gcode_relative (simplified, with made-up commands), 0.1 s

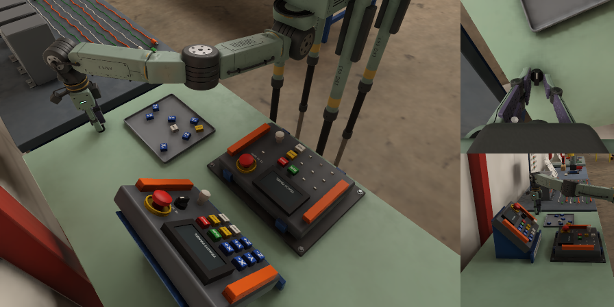R 824 -276 33, 0 0 -100, 37 93 0, 24. Base. Camera 962 545 716, -41 -49 -77, -74 67 -3

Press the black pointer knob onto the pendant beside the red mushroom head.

G91 G1 X0.1 Y0.3 Z-0.7 A0.0 B0.0 C0.0 S0.0
